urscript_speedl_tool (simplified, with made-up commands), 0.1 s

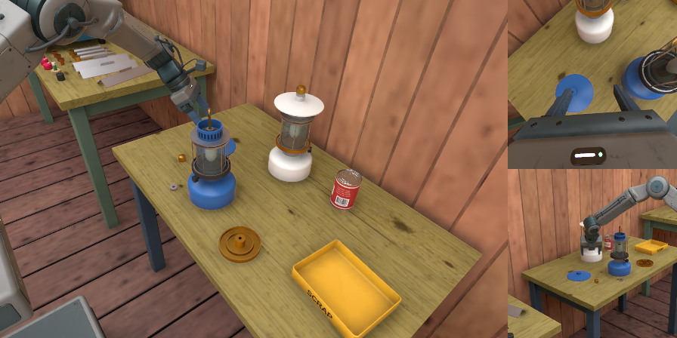R -114 517 858, 54 84 -4, -6 0 -100, 79. Base. Camera 661, 3 63 78, 100 -5 0

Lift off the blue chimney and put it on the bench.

speedl(in_tool([0.046, 0.185, -0.134, -0.23, 0.02, 0.34]), a=5)
rq_move(71)
set_base([0.000, 0.000, 0.00])
